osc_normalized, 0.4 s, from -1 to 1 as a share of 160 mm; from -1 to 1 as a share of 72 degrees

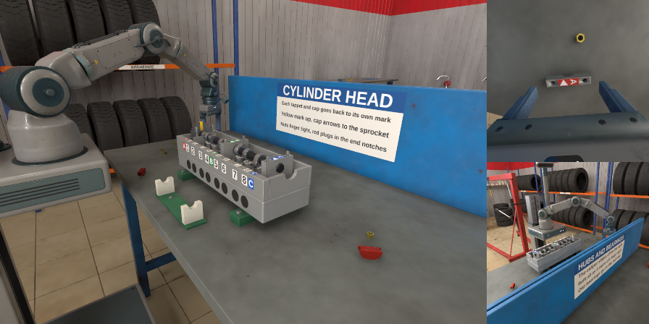R 680 280 859, 1 0 -100, -90 -44 -1, 100. Base. Camera 78 -841 1156, 54 77 -34, 82 -57 -1

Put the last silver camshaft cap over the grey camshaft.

[-0.003, -0.013, -0.121, 0.000, -0.001, 0.011, -0.82, 0.000, 0.000, 0.000]
